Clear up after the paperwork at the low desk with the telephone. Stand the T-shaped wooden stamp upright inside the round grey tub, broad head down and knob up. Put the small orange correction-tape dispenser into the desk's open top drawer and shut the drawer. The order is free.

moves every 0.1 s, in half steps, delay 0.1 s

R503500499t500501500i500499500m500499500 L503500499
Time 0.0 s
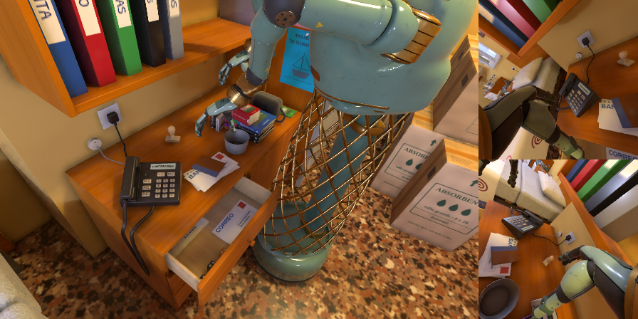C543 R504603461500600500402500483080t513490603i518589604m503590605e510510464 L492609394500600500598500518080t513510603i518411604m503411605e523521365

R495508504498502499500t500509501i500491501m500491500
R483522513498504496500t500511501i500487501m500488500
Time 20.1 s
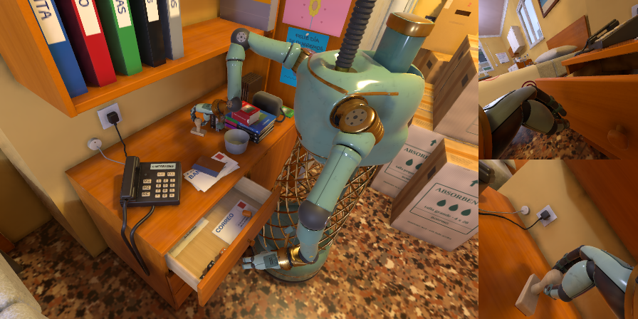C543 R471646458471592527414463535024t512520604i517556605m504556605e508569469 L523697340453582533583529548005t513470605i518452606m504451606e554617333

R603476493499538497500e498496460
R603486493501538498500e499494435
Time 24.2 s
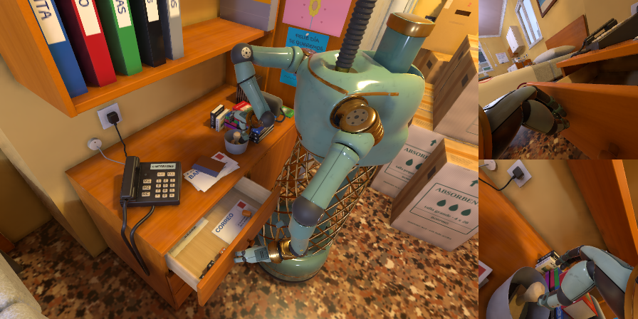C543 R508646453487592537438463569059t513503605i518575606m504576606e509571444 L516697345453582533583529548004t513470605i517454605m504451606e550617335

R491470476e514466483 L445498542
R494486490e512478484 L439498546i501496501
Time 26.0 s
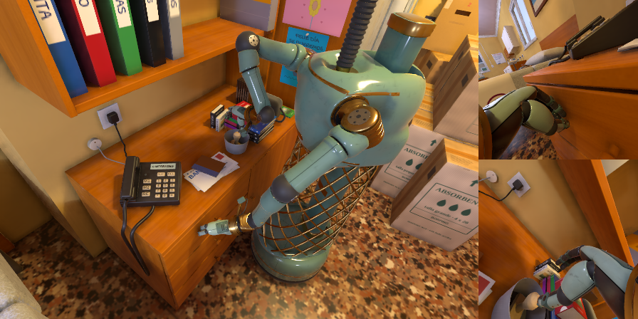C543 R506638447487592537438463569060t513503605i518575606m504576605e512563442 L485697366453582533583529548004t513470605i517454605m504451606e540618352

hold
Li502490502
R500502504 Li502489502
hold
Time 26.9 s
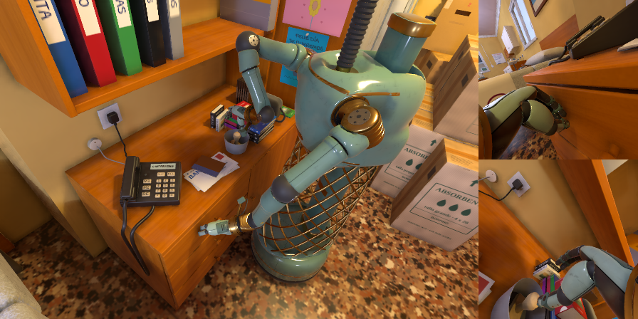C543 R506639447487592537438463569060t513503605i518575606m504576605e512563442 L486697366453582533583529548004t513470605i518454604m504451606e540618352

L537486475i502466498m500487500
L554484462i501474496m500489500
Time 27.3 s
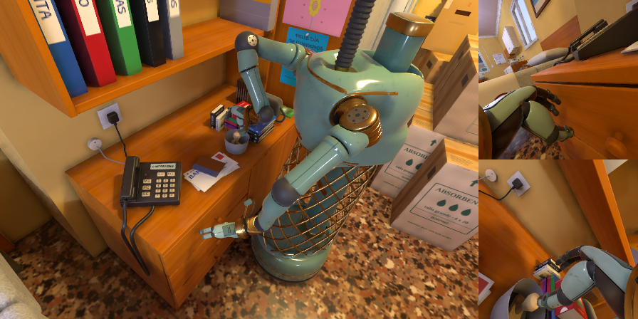C543 R505639447487592537438463570060t513503605i518575606m504576605e512564442 L493694361453582533583529548043t513485605i520420604m504438606e540615345

L529492482i498515502
L513496494i499510501
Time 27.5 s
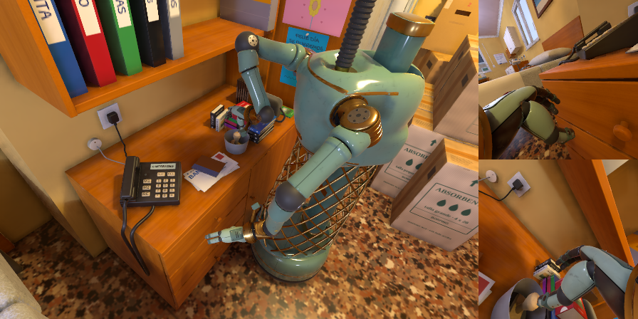C543 R506639447487592537438463569060t513503605i518575606m504576605e512564442 L498693357453582533583529548044t513486605i519424604m503435606e541614342

L503500502
hold
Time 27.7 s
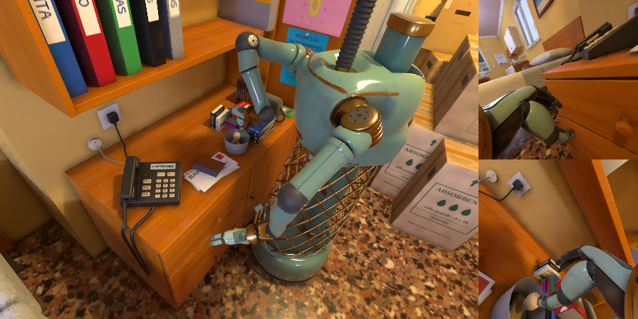C543 R506639447487592537438463569060t513503605i518575606m504576605e512564442 L499693356453582533583529548040t513487605i518432605m503434606e542613341

hold
hold
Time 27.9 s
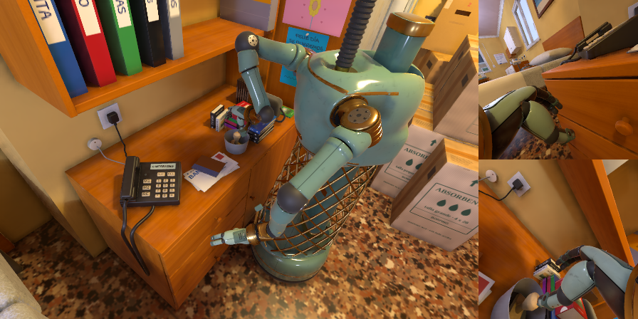C543 R505639447487592537438463569060t513503605i518575606m504576605e512564442 L499693356453582533583529548040t513487605i518434605m503434606e542613341

hold
hold
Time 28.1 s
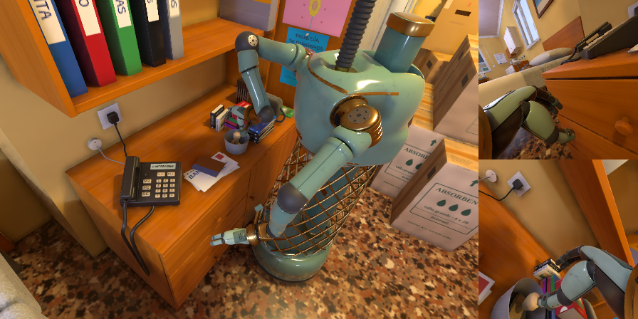C543 R506639447487592537438463569060t513503605i518575606m504576605e512563442 L499693356453582533583529548040t513487605i518434605m503434606e542613341

hold
hold
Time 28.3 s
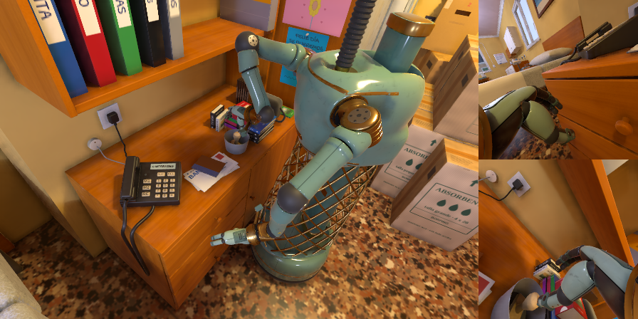C543 R506639447487592537438463569060t513503605i518575606m504576605e512563442 L499693356453582533583529548040t513487605i518434605m503434606e542613341

hold
hold
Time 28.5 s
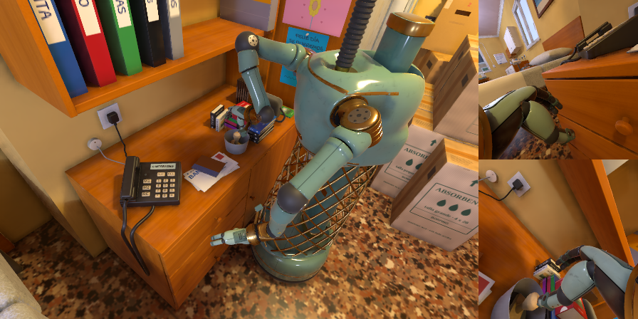C543 R506639447487592537438463569060t513503605i518575606m504576605e512563442 L499693356453582533583529548040t513487605i518434605m503434606e542613341

done
